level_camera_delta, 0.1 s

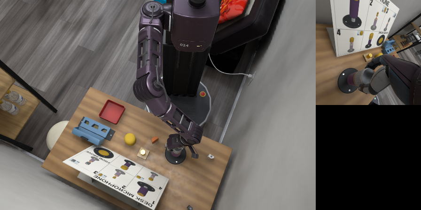R 69 1146 234, 22 98 2, -98 22 -3, 39, tips 13 12 104, 21 63 105, 6 65 105, -9 36 47, -18 35 43. Base. Camera 2092, -1 93 36, 100 2 0

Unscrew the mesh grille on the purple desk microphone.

R500500502501438499485t499531491i498487497m499487497r500500500l500500500
